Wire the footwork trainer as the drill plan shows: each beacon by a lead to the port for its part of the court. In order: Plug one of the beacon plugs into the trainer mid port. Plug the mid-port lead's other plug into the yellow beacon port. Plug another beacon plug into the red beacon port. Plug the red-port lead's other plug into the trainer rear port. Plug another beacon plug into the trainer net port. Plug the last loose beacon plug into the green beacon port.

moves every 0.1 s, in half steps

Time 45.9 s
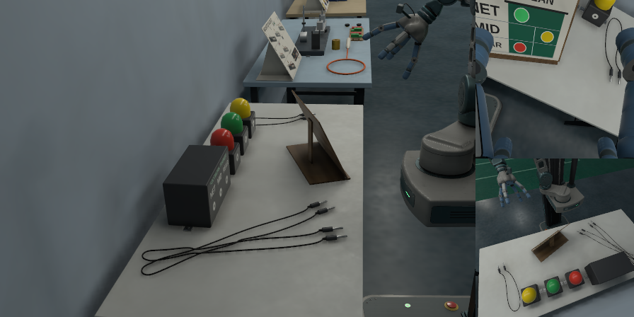C526 R620628684432573506538528588160t500407658i593500658m500593658r407500658e672574620

hold
Rt500508504i496500502m500496502r504500502
Rt500540511i480500508m500480508r520500508
Rt500574508i455500511m500455511r545500511
Rt500598489i444500509m500444509r556500509
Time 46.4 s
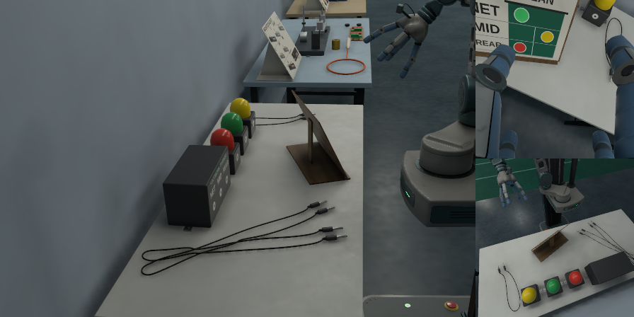C526 R620628684432573506538528588113t500444669i576500665m500576665r424500665e672574620

Rt500584474i449500503m500449503r551500503
Rt500549477i468500499m500468499r532500499
Ri489500499m500489499r511500499
Rt500506495i498500499m500497499r502500499
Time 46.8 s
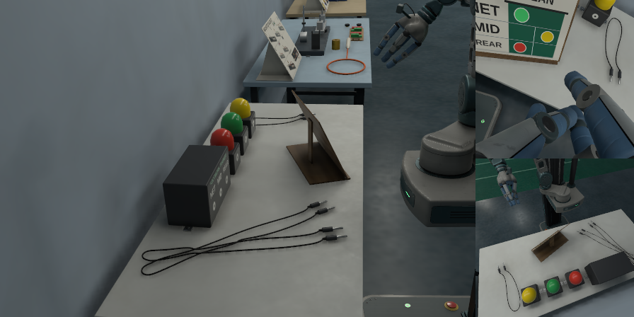C526 R620628684432573506538528588000t500521648i528500668m500533669r472500668e672574620

Rt500498501i496500493m500489493r504500493
Rt500488507i492500477m500487477r508500477
Rt500480510i492500462m500489460r508500462
Rt500482508i497500464m500491463r503500464
